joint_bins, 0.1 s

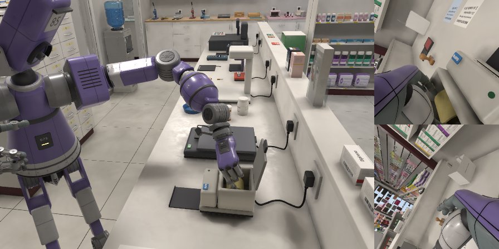R joints 63 49 -15 143 -121 67 -57, 430 -60 360, 20 97 -15, 95 -23 -22, 96, tips 15 -12 123, 21 106 124, 4 106 125, -13 107 122. L joints -42 115 39 79 123 -24 -60, 591 448 94, 31 31 -90, -71 70 0, 39, tips 16 -9 125, 16 -84 126, 6 -43 72, -10 -40 65. Torso joints 468. Camera 1063 -52 649, -73 50 -46, 58 81 -4

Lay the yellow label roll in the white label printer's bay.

129 127 127 128 127 128 128 255 128 128 128 128 128 128 128 128 128 128 128 128 136 127 127 129 125 122 130 146 128 129 128 128 126 127 128 128 128 128 128 128 128
